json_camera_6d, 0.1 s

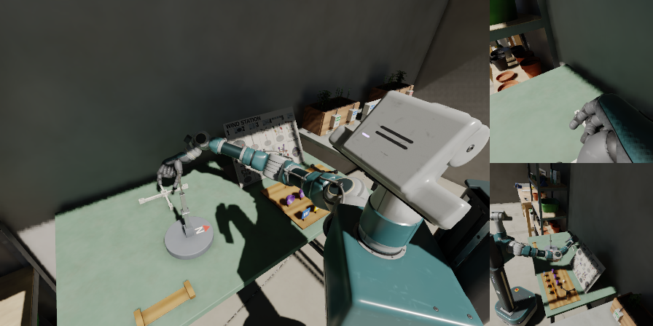R -307 80 914, -17 97 -16, -97 -14 19, 31, tips 15 15 125, 15 79 125, 6 43 74, -10 40 66, -21 39 59. Base. Camera 683, 2 -83 -56
{"arm": {"position": [-0.307, 0.080, 0.914], "rotation": [-0.163, -0.189, -0.968, -0.971, -0.141, 0.191], "gripper": 0.031, "thumb": [0.015, 0.015, 0.125], "index": [0.015, 0.079, 0.125], "middle": [0.006, 0.043, 0.074], "ring": [-0.010, 0.040, 0.066], "little": [-0.021, 0.039, 0.059]}, "base": [0.000, 0.000, 0.000]}

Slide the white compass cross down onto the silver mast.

{"arm": {"position": [-0.325, 0.075, 0.939], "rotation": [-0.276, -0.141, -0.951, -0.932, -0.203, 0.300], "gripper": 0.031, "thumb": [0.015, 0.015, 0.124], "index": [0.014, 0.078, 0.125], "middle": [0.006, 0.043, 0.074], "ring": [-0.010, 0.040, 0.066], "little": [-0.021, 0.039, 0.059]}, "base": [0.000, 0.000, 0.000]}
